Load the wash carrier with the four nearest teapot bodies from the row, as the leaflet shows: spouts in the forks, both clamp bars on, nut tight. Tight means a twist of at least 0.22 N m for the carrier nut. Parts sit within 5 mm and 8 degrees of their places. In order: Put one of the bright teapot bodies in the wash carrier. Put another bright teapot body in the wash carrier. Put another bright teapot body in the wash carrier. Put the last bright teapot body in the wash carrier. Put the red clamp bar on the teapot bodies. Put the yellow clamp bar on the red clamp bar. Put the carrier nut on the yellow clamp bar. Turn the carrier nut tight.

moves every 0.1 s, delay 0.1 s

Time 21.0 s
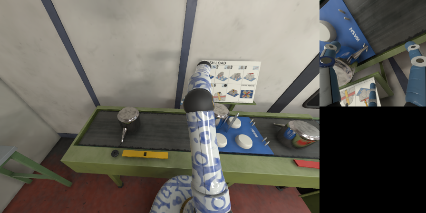C542 R557627399499600500455499589142t500414644i575543644m425544644e533559322

B500547501
B500543500
R500500499 B500537500
B500530500
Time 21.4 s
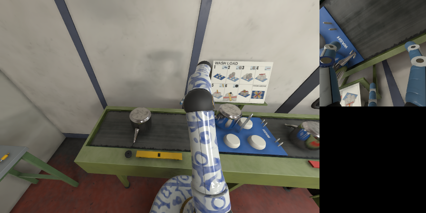C542 R557627399499600500455499589142t500414644i575543644m425544644e533559323

B500522500
B501513500
hold
hold
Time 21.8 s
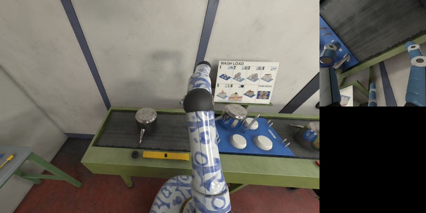C542 R557627399499600500455499589142t500414644i575543644m425544644e531559322

hold
hold
hold
hold
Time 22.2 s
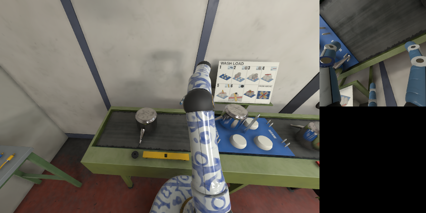C542 R557627399499600500455499589142t500414644i575543644m425544644e530559322

hold
hold
R496500499500501500500
R491500498500503500500
R482499497500505500500
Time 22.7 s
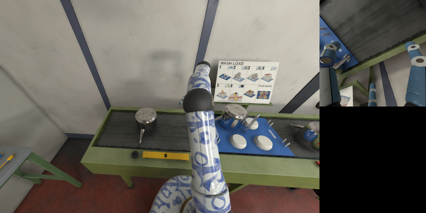C542 R556627399499600500456499590142t500414644i575543644m425544644e530559322

R474499496500507500500
R464499494500510500500
R456500493500512500500t500499500
R451500493500513500500
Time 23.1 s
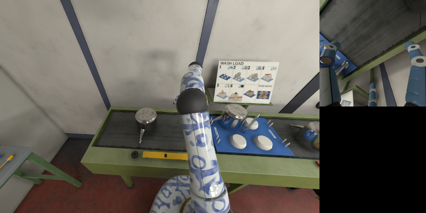C542 R543627397500600500467499594142t500414644i575543644m425544644e524556319

R450499492500514501500t500497499i502501499m498501499
R449500492500514501500t500498499e475499489
R448500492499514501500e474502490
R448500492499514500500t500498498i502501498m498501498
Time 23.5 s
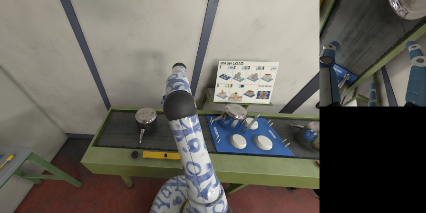C542 R521627394500600501488499599142t500411643i576544643m423544643e513555314

R449500492500514500500t500499499i501500499m499500499
R449499492500514500500t500497498i503502497m497502497
R448499492500514501500t500498499i502501498m498501498
R450500492500513501500t500496497i504502497m496502497
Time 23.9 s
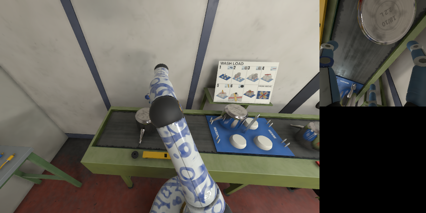C542 R499627391500600500509500600142t500409641i578545641m422545641e503556310

R454500492500512501500t500498499m498501499
R461500493500511501500t500497498i503502498m498502498
R469500495500509500500e486510498
R479500497500505500500m499501499e489508499
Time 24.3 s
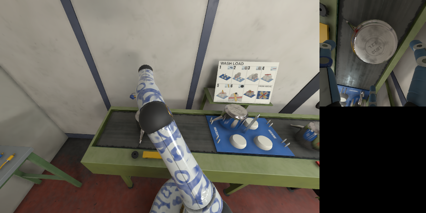C542 R480627387500600500527500596142t500406639i582547639m419547639e496559308

R488500498500503501500
R495500499
hold
R500499500500500500500
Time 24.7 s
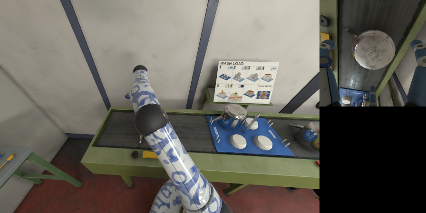C542 R475627387499600500531500595142t500405638i582547639m418548639e493561307

hold
R501500500t500502502i498499502m502498502
R501505501t500505503i493496504m507496504
R501511502t500502501i498499501m502499501
R501519502t500505503i496498503m504498503
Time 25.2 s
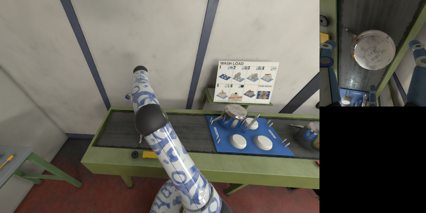C542 R475628387499600500531500595142t500408641i579545641m422545641e493561308

R501526501
R501529500
R500527500t500504502i493496504m507496504
R500521500t500515505i479488507m520488507
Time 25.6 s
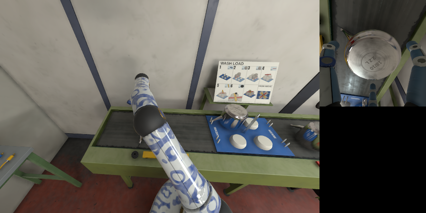C542 R476640387500600500531501595142t500412643i577544643m424544643e492564309

R500514500t500502501i496498502m504498502
R501507500t500497499i505503498m495503498
Rt500492497i509505496m491505496
R500500500t500496498
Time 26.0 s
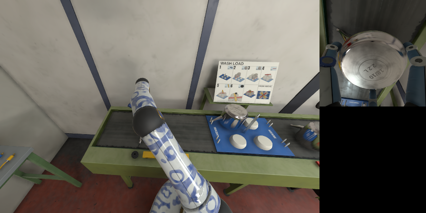C542 R476645387499600500531500595142t500415644i572542645m428542645e491565309

Rt500505503i499500501m501499501
Rt500512503i492496503m508495503
Rt500511503i490494503m510494503
Rt500510501i491495502m509495502
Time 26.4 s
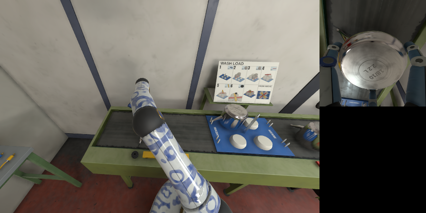C542 R476645387499600500531500595142t500420646i571542645m429541645e490565309

Rt500494499i498498501m502499501
Rt500506503i483490505m518490505
Rt500521506i465480506m535480506
Rt500533505i451473501m549473501
hold
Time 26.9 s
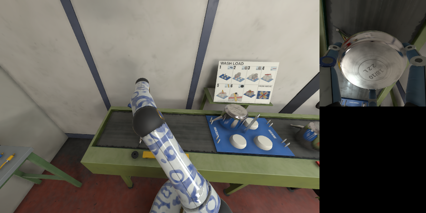C542 R476645388499600500531500595141t500419646i568538646m432538647e490565309

hold
Rm548473501
Rt500530505
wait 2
R501495499500501500500
R503490499500502500500
R511484497500504500500
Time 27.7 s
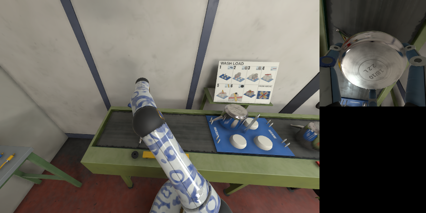C542 R476644387500600500532500595140t500421647i567538647m433538647e491565309

R520481494500506500500
R532479490500509500500e509482488
R540481487500511500500e511480486
R546484485499512500500e514479486
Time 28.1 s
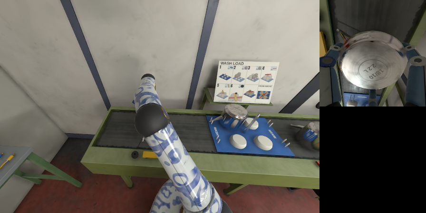C542 R486636384500600500542500591140t500421647i567538647m433538647e494559305

R549487486499512500500
R550489486500513500500
R550490486500513499500
R550491486499512499500
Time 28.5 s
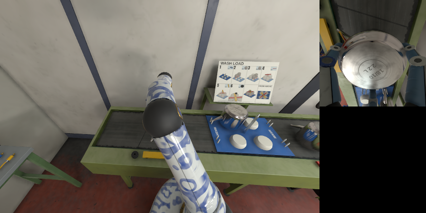C542 R507632378499600501558500581139t500421647i567538647m433538647e500550299

R551492487499512500500i451475501
R551492487499513500500e514492496
R551492487499513499500
R550493488500512499500
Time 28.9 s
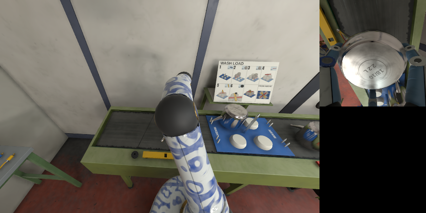C542 R529629372499600500573501569139t500421647i567538647m433538647e508545297

R551494488500512499500
R551494488500513500500
R550494489499513500500
R551494489499512499500e512501510
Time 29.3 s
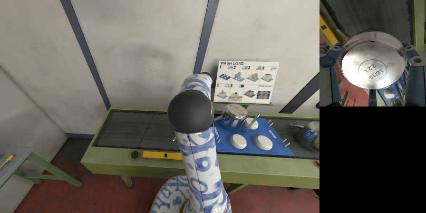C542 R551627367499600500584501554139t500421647i567538647m433538647e515542296

R551495489500512499500e512502511
R551495489500513500500
R551495490500513500500
R552496491500513499500
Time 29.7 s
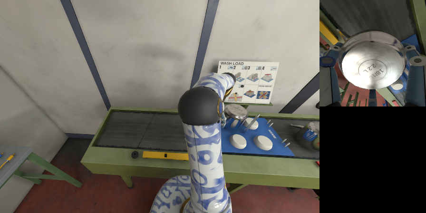C542 R573625363499600500593501537139t500421647i567538647m433538647e522543301

R551496491500512499500
R551497491500512499500
R552498491500512499500e523512520
R551499492500512499500e525514520
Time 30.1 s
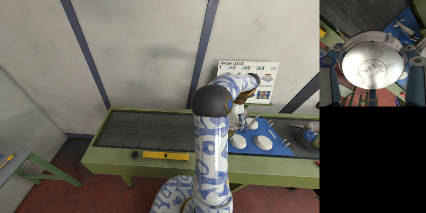C542 R595624359499600500598501519139t500421647i567538647m433538647e531546308

R550500492500513499500e529515518
R550501492500512500500e532516517
R548504493501511500500
R540507495501510499500
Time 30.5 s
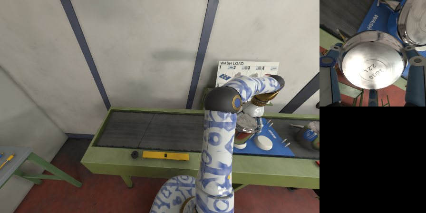C542 R617625355499600500600501501139t500421647i567538647m433538647e544553317

R530509496500508499500
R517509498500505499500
R508508500501503499500
R502504500
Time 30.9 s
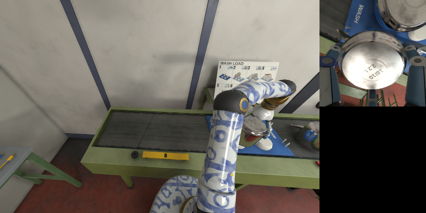C542 R628630354499600500600501491139t500421647i567538647m433538647e554559320

hold
R499498500500500500500
hold
R499499500
R500503500
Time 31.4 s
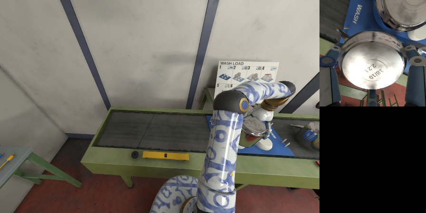C542 R628630354500600501599500490139t500421647i567538647m433538647e555559321

R500508500500500501500
R500513500
R500516500
R500516500
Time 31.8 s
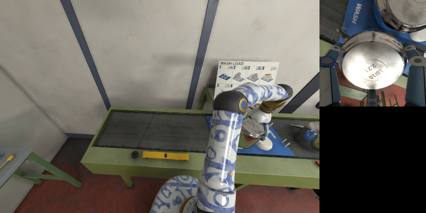C542 R628635354499600500599501490139t500421647i567538647m433538647e555560321

R500515500
R500512499
R500509499
R500504500
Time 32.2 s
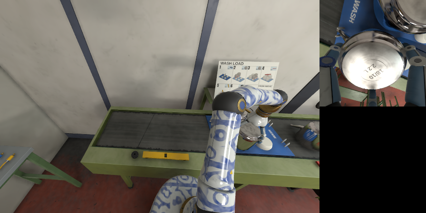C542 R628642354499600500599501490139t500421647i567538647m433538647e555562323

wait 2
R500501500t500523505i463482504m537480504
Rt500508502i488494503m512493503
Rt500499500i501500500m499500500
Rt500499500i501500500m499500500
Rt500499501i501501501m499501501
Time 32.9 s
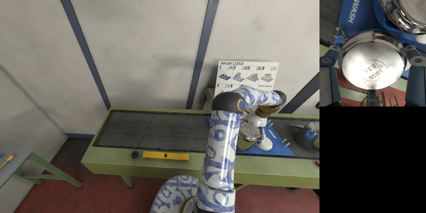C542 R628643354499600501599501490142t500419646i569539646m430539646e555562323

Rt500499501i501501501m499501501
Rt500496499i504503499m496503499
Rt500495497i505503497m496503498
Ri504503498
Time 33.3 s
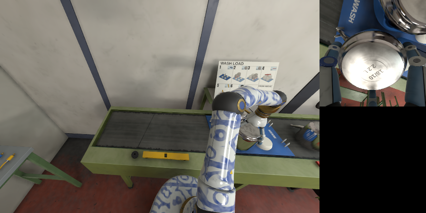C542 R628643354499600501599501490142t500415646i572541646m427541646e556562323

Rt500499499i502501499
hold
Rt500501501
Rm501500500
hold
Rt500501500
R500496500
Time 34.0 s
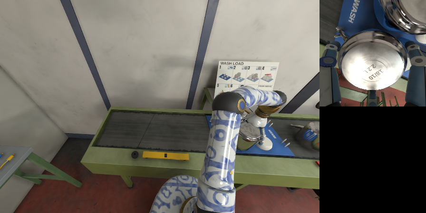C542 R628643354499600501599501490142t500413644i575543644m426543644e556562323

R500491500
R500483499e498498498
R500476499
R499468500
